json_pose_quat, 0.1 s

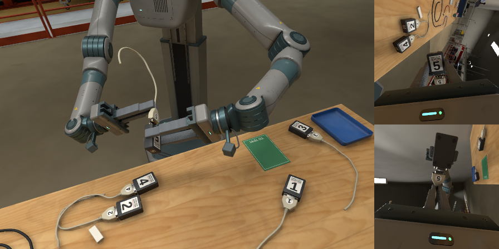R 614 275 237, -39 87 31, -44 12 -89, 8. L 692 328 202, 35 -89 -30, 46 -12 88, 49. Camera 1059 636 645, -66 -37 -65, -43 90 -7
{"right": {"position": [0.614, 0.275, 0.237], "rotation": [0.748, -0.587, -0.017, 0.308], "gripper": 0.008}, "left": {"position": [0.692, 0.328, 0.202], "rotation": [0.590, 0.748, 0.303, -0.004], "gripper": 0.049}}

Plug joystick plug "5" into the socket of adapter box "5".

{"right": {"position": [0.612, 0.273, 0.237], "rotation": [0.750, -0.583, -0.018, 0.313], "gripper": 0.000}, "left": {"rotation": [0.591, 0.748, 0.302, -0.003], "gripper": 0.039}}
